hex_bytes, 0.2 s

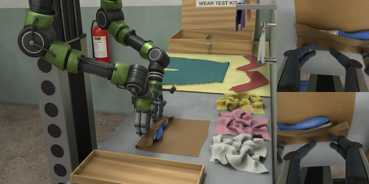R -2 563 1152, -1 100 1, -33 0 -95, 34, tips 0 -26 145, 12 25 146, -12 25 147. L 44 565 1284, 0 100 0, -33 0 -95, 34, tips 0 26 145, 12 -25 147, -12 -25 147. Base. Camera 1405, -2 34 94, 100 5 0

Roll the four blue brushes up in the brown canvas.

8647FC805800800800BA28008008008008008008008008008707FF7FA800800800B9D800800800800800800800800800800800800
